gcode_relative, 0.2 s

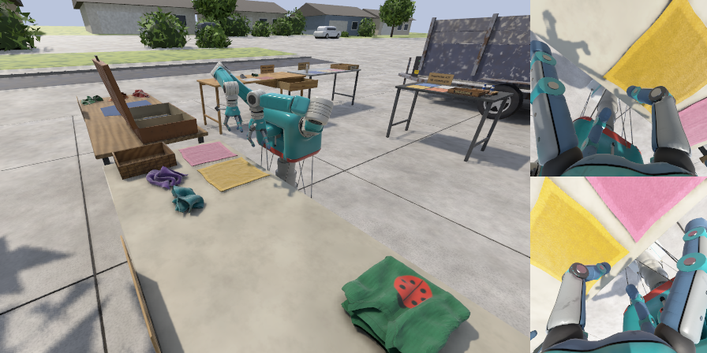R 360 -29 195, 1 1 -100, -100 1 -1, 35, tips 0 -24 123, 95 0 109, 0 24 123, -96 0 109. L 361 230 191, 0 0 -100, 100 0 0, 35, tips 0 24 123, 96 0 109, 0 -24 123, -96 0 109. Base. Camera 955 1200 640, -48 -73 -49, -84 55 -1

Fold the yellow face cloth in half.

T1 G91 G1 X2.6 Y0.6 Z-1.4 A0.0 B0.1 C0.5 S35.2
T2 G91 G1 X3.1 Y0.0 Z-1.1 A0.0 B0.0 C0.0 S34.8
M100 (base) 40.3 0.0 -0.3
